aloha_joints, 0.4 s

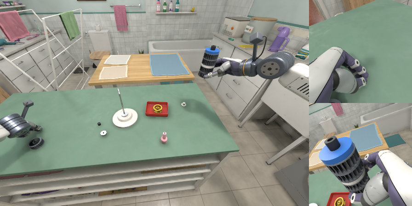R joints 77 76 -65 107 88 -40 71, 602 -286 1127, 27 77 -57, 94 -33 0, 49, tips 16 13 124, 24 77 125, 6 77 125, -10 43 56, -22 42 51. L joints 74 77 -96 90 38 -57 127, 568 588 852, 43 -7 -90, -17 -99 0, 0, tips 15 -41 124, 23 -50 125, 6 -50 125, -10 -40 63, -21 -40 57. Torso joints 670. Base. Camera 133 -7 1387, 73 -7 -68, -9 -100 0
[1.284, 1.348, -1.675, 1.570, 0.655, -0.986, 2.213, 0.00, 0.015, -0.041, 0.124, 0.023, -0.050, 0.125, 0.006, -0.050, 0.125, -0.010, -0.040, 0.063, -0.021, -0.040, 0.057, 1.345, 1.330, -1.137, 1.871, 1.529, -0.697, 1.233, 0.51, 0.016, 0.013, 0.124, 0.024, 0.077, 0.125, 0.006, 0.077, 0.125, -0.010, 0.043, 0.056, -0.022, 0.042, 0.051, 0.670, 0.000, 0.000, 0.000]

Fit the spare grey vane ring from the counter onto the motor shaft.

[1.295, 1.366, -1.666, 1.595, 0.662, -1.004, 2.201, 0.64, 0.015, -0.006, 0.124, 0.025, -0.087, 0.126, 0.006, -0.087, 0.125, -0.010, -0.040, 0.064, -0.021, -0.039, 0.059, 1.345, 1.331, -1.137, 1.872, 1.529, -0.697, 1.233, 0.35, 0.017, 0.036, 0.120, 0.023, 0.065, 0.123, 0.006, 0.066, 0.123, -0.011, 0.043, 0.056, -0.021, 0.041, 0.051, 0.670, 0.000, 0.000, 0.000]
